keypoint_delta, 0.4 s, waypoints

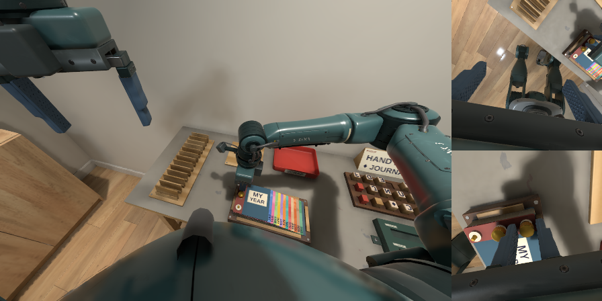R 62 448 272, 0 100 0, 27 0 96, 27. L -184 132 189, 0 100 0, 99 0 14, 110. Base. Head -8 47. Camera 531, 0 73 69, 100 0 0

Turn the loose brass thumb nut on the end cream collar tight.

R500500500543500509458500491 L500500500 B500500500
